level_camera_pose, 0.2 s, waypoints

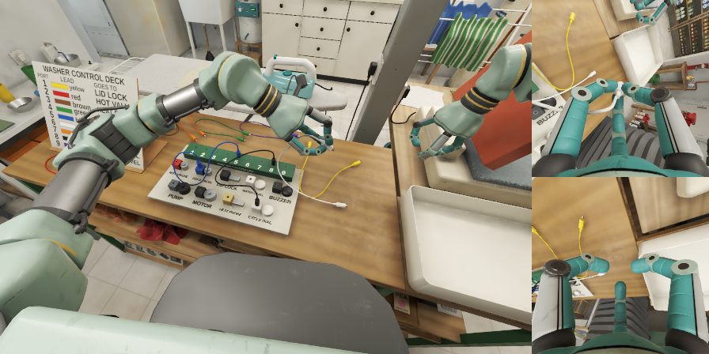R 429 422 426, -20 98 3, 36 10 -93, 34, tips 0 -25 133, 21 12 133, -21 12 132. L 132 337 369, 79 60 -9, 60 -80 -7, 7, tips 0 11 145, 13 -5 147, -6 -8 145. Base. Camera 1406, 0 78 63, 100 0 0
R607605357480598503536510407034t500500500i500500500m500500500 L533584342579560491560420493007t500500500i500500500m500500500 B500500500

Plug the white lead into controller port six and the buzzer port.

R591610348486599502532506406034i499500499m499499500 L521596346573568491567426492023t500476484i466516474m526519476
